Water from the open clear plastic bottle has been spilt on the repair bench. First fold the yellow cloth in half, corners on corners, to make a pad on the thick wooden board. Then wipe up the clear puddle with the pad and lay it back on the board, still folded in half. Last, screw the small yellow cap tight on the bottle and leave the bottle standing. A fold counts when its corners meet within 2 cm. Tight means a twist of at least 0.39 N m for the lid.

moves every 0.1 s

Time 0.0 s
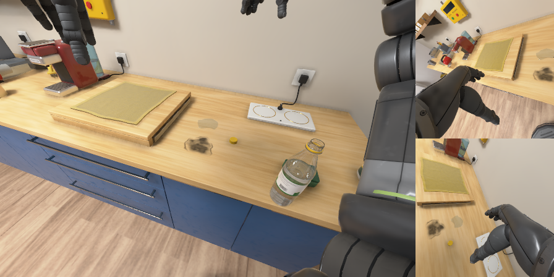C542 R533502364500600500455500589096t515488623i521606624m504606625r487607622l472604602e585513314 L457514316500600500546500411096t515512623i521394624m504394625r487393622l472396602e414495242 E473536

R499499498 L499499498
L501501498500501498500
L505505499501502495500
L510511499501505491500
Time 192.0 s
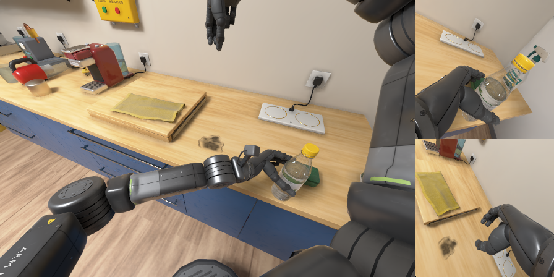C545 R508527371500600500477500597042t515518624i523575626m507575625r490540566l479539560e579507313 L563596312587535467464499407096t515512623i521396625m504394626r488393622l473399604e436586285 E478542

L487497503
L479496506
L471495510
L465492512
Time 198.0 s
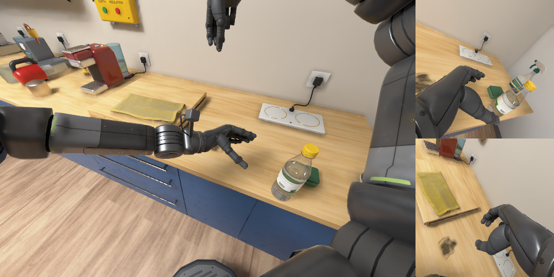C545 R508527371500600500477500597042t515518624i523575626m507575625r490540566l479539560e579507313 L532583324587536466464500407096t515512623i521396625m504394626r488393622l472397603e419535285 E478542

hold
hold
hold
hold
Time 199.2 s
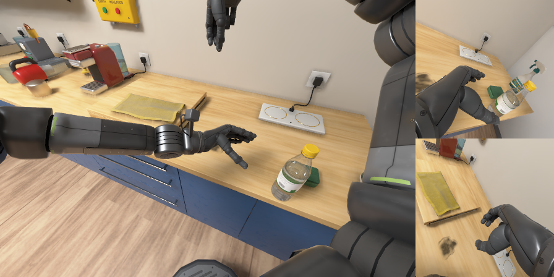C545 R508527371500600500477500597042t515518624i523575626m507575625r490540566l479539560e579507313 L532583324587536466464500407096t515512623i521396625m504394626r488393622l472397603e419535285 E478542

hold
hold
hold
hold
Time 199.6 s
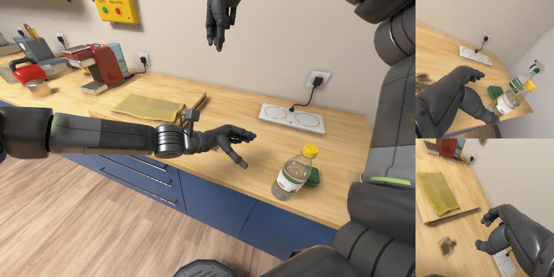C545 R508527371500600500477500597042t515518624i523575626m507575625r490540566l479539560e579507313 L532583324587536466464500407096t515512623i521396625m504394626r488393622l472397603e419535285 E478542

done
